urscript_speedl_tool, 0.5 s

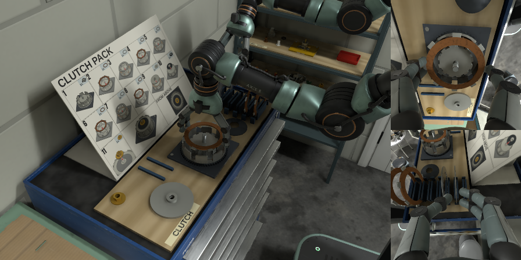R 108 632 1042, -36 71 -61, -86 0 51, 12, tips 0 -16 146, 12 14 147, -12 14 146. L 29 680 743, 0 100 1, 86 0 -51, 112, tips 0 66 146, 12 -61 147, -12 -65 146. Base. Camera 757, 0 67 74, 100 -1 0

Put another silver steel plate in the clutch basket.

speedl(in_tool([-0.001, -0.001, 0.043, 0.00, 0.00, 0.00]), a=5) # right
rq_move(230) # right
set_thumb([0.000, 0.000, 0.000]) # right
set_index([0.000, 0.000, 0.000]) # right
set_middle([0.000, 0.000, 0.000]) # right
speedl(in_tool([0.000, 0.002, 0.015, 0.00, 0.00, 0.00]), a=5) # left
rq_move(59) # left
set_thumb([0.000, 0.000, 0.000]) # left
set_index([0.000, 0.000, 0.000]) # left
set_middle([0.000, 0.000, 0.000]) # left
set_base([0.000, 0.000, 0.000])
